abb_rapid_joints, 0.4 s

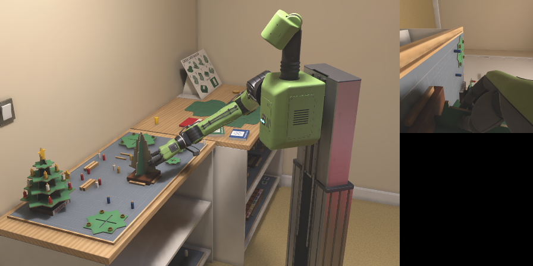R joints -27 60 107 -6 -7, 476 -402 94, 73 -40 -54, 55 82 14, 4, tips 15 38 125, 24 56 125, 6 58 125, -10 43 56. Torso joints 724. Base. Camera 739 1328 949, -25 -89 -38, -96 27 -1
MoveAbsJ [-26.8,59.6,107.2,-5.7,-6.8], vmax, fine, tool0;
g_MoveTo 4.2;
Set_thumb [14.5,38.1,124.7];
Set_index [23.6,56.5,125.3];
Set_middle [6.5,58.0,125.0];
Set_ring [-10.1,42.9,55.8];
Set_torso [724.1];
Set_base [0.0,0.0,0.0];

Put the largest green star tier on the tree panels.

MoveAbsJ [-26.9,59.7,107.2,-5.7,-6.7], vmax, fine, tool0;
g_MoveTo 30.1;
Set_thumb [14.6,24.1,124.6];
Set_index [23.6,69.5,125.3];
Set_middle [6.5,69.0,125.0];
Set_ring [-10.1,41.0,64.3];
